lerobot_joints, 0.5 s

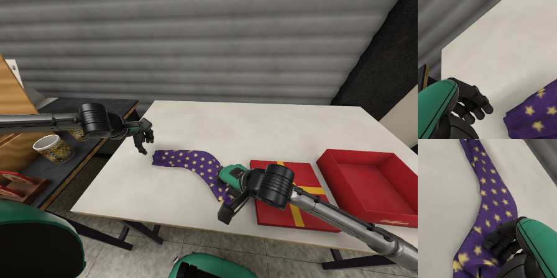R joints 47 35 -67 131 32 -76 33, 351 29 839, 0 0 -100, 67 74 0, 54, tips 15 12 125, 21 82 126, 4 82 125, -12 82 121, -28 84 109. L joints 17 108 -26 133 55 -48 71, 425 352 902, -1 0 -100, -97 -22 1, 44, tips 15 -17 124, 21 -76 125, 4 -76 125, -13 -77 122, -28 -78 110. Torso joints 229. Base. Head 15 37. Camera 145 23 1282, 68 21 -71, 26 -97 -4
{"right_j1.pos": 47.0, "right_j2.pos": 35.5, "right_j3.pos": -66.6, "right_j4.pos": 131.1, "right_j5.pos": 32.2, "right_j6.pos": -76.0, "right_j7.pos": 32.9, "right_grip.pos": 57, "right_thumb_x.pos": 15.1, "right_thumb_y.pos": 12.3, "right_thumb_z.pos": 124.6, "right_index_x.pos": 21.1, "right_index_y.pos": 81.8, "right_index_z.pos": 125.6, "right_middle_x.pos": 3.7, "right_middle_y.pos": 81.5, "right_middle_z.pos": 125.0, "right_ring_x.pos": -12.1, "right_ring_y.pos": 81.9, "right_ring_z.pos": 121.2, "right_little_x.pos": -28.0, "right_little_y.pos": 84.3, "right_little_z.pos": 108.8, "left_j1.pos": 17.5, "left_j2.pos": 107.8, "left_j3.pos": -25.6, "left_j4.pos": 133.4, "left_j5.pos": 54.8, "left_j6.pos": -48.4, "left_j7.pos": 71.3, "left_grip.pos": 45, "left_thumb_x.pos": 15.1, "left_thumb_y.pos": -17.5, "left_thumb_z.pos": 124.3, "left_index_x.pos": 21.1, "left_index_y.pos": -76.0, "left_index_z.pos": 125.3, "left_middle_x.pos": 4.0, "left_middle_y.pos": -76.3, "left_middle_z.pos": 125.2, "left_ring_x.pos": -12.6, "left_ring_y.pos": -76.7, "left_ring_z.pos": 121.6, "left_little_x.pos": -27.9, "left_little_y.pos": -78.2, "left_little_z.pos": 109.5, "t1.pos": 229.3, "forward.pos": 0.0, "left.pos": 0.0, "turn_left.pos": 0.0, "pan.pos": 15.0, "tilt.pos": 37.0}

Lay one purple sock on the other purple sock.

{"right_j1.pos": 46.4, "right_j2.pos": 35.6, "right_j3.pos": -67.0, "right_j4.pos": 130.6, "right_j5.pos": 31.4, "right_j6.pos": -75.1, "right_j7.pos": 32.7, "right_grip.pos": 56, "right_thumb_x.pos": 15.0, "right_thumb_y.pos": 12.4, "right_thumb_z.pos": 124.6, "right_index_x.pos": 20.9, "right_index_y.pos": 80.4, "right_index_z.pos": 125.4, "right_middle_x.pos": 4.6, "right_middle_y.pos": 81.3, "right_middle_z.pos": 125.7, "right_ring_x.pos": -12.3, "right_ring_y.pos": 81.3, "right_ring_z.pos": 121.2, "right_little_x.pos": -27.9, "right_little_y.pos": 84.4, "right_little_z.pos": 108.8, "left_j1.pos": 17.4, "left_j2.pos": 107.7, "left_j3.pos": -25.5, "left_j4.pos": 133.3, "left_j5.pos": 54.9, "left_j6.pos": -48.4, "left_j7.pos": 71.2, "left_grip.pos": 46, "left_thumb_x.pos": 15.0, "left_thumb_y.pos": -17.6, "left_thumb_z.pos": 124.3, "left_index_x.pos": 21.1, "left_index_y.pos": -75.9, "left_index_z.pos": 125.3, "left_middle_x.pos": 4.1, "left_middle_y.pos": -76.4, "left_middle_z.pos": 125.2, "left_ring_x.pos": -12.5, "left_ring_y.pos": -76.2, "left_ring_z.pos": 121.6, "left_little_x.pos": -27.8, "left_little_y.pos": -78.3, "left_little_z.pos": 109.5, "t1.pos": 229.1, "forward.pos": 0.0, "left.pos": 0.0, "turn_left.pos": 0.0, "pan.pos": 14.9, "tilt.pos": 37.0}
